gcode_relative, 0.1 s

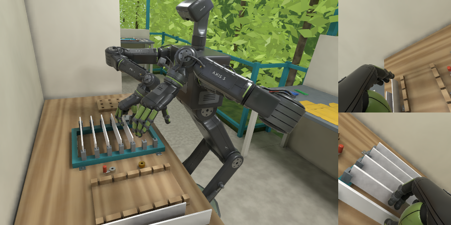R 357 6 942, 7 -1 -100, 100 -2 7, 23, tips 15 28 124, 24 66 126, 7 66 125, -10 40 66, -21 39 59. L 349 339 1105, 0 0 -100, -97 -25 0, 96, tips 15 12 123, 21 -106 124, 4 -106 125, -13 -107 122, -28 -104 102. Base. Camera 547 893 1434, -37 -82 -43, -92 38 7

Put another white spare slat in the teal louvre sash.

T1 G91 G1 X0.1 Y-0.1 Z5.3 A0.0 B0.0 C0.0 S23.4
